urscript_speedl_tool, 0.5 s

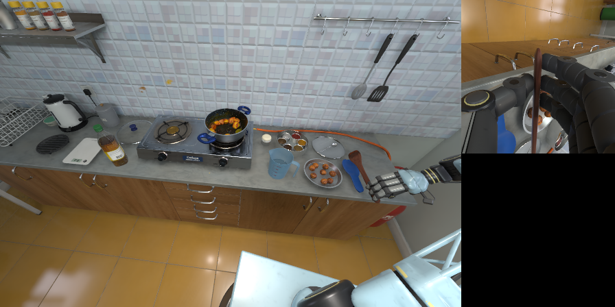R 658 725 416, -71 71 2, -70 -71 6, 1, tips 0 -15 175, 30 9 177, 0 9 177, -30 10 178. Base. Head 16 48. Camera 846, 0 74 67, 100 0 0

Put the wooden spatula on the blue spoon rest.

speedl(in_tool([0.003, -0.052, 0.019, 0.00, 0.00, 0.00]), a=5)
rq_move(255)
set_thumb([0.000, 0.000, 0.000])
set_index([0.000, 0.000, 0.000])
set_middle([0.000, 0.000, 0.000])
set_ring([0.000, 0.000, 0.000])
set_base([0.000, 0.000, 0.000])
set_head([0.00, 0.00])
